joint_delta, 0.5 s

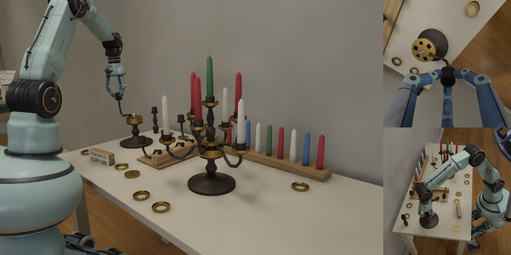R joints -20 20 88 -6 63 -60, 476 163 962, 0 -4 -100, 12 99 -4, 25, tips 0 -19 146, 18 12 147, -17 11 146. Torso joints 189. Base. Camera -556 -895 1172, 82 51 -26, 52 -85 -3

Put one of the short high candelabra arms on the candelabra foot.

R500500500499500500517t500491500i507503500m493503500 B500500500
